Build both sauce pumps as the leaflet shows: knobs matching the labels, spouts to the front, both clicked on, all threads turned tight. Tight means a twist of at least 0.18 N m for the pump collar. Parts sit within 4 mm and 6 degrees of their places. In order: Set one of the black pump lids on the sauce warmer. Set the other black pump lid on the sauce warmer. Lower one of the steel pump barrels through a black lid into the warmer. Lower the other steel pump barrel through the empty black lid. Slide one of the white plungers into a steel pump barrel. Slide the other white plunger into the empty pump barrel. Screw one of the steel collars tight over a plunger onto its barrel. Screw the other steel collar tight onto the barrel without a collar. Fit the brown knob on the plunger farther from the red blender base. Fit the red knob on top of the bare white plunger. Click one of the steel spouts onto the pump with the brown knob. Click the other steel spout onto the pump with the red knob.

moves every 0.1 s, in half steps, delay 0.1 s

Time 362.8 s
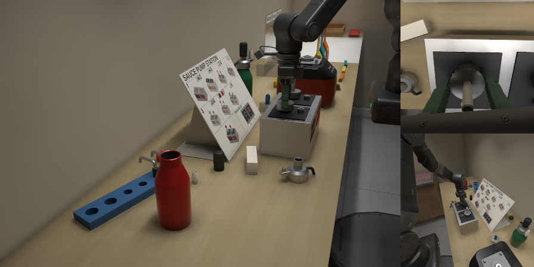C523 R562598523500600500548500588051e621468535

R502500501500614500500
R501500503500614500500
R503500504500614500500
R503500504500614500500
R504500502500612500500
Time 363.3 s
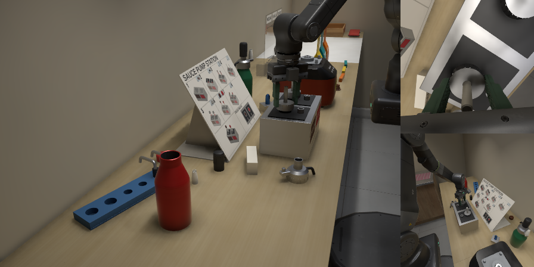C523 R562598523500600500599500513051e621468535

R502500501500612500500
R504500502500614500500
R504500502500614500500
R504500502500614500500
R504500500500614500500
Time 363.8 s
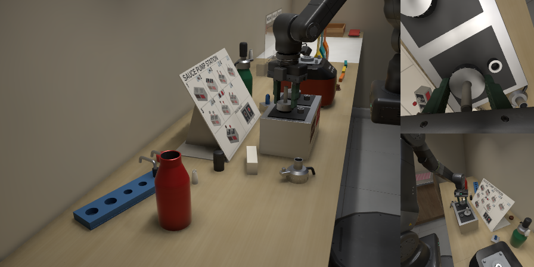C523 R562598524500600500561500421051e620468535

R504500500499614502500
R504500500499612502500
R504500502500612500500
R504500502498614499500
R504500500498614499500
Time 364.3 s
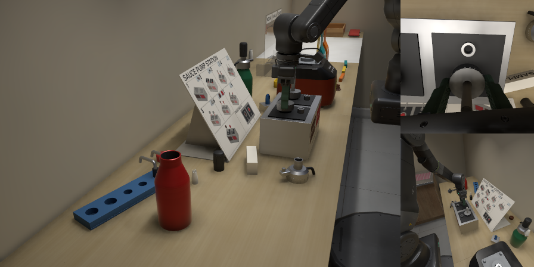C523 R562598524499600500463500407051e621468535

R504500500498614499500
R504500500498614499500
R503500499497614501500
R503500499499612502500
R503500499499612502500
